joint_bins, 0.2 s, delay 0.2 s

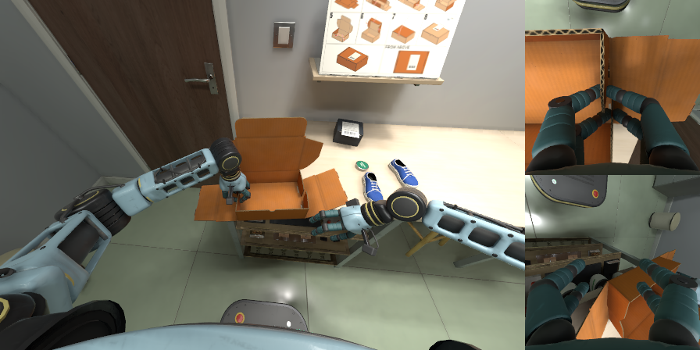R joints 58 77 -82 125 100 -49 -61, 362 -159 63, 2 60 -80, -12 79 60, 70, tips 19 -44 130, 19 43 130, -19 43 130, -19 -43 129. L joints 53 35 -64 101 58 -95 -28, 472 130 40, 8 -1 -100, -9 100 -1, 0, tips 18 -3 125, 19 -16 129, -19 -7 126, -19 7 126. Torso joints 678. Base. Camera 129 6 574, 64 6 -76, 9 -100 0

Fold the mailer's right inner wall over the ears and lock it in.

131 98 131 74 146 103 107 160 128 128 128 128 128 128 128 128 128 128 128 128 128 128 128 128 128 128 128 0 128 128 128 128 128 128 128 128 128 128 128 128 128 128 128 128
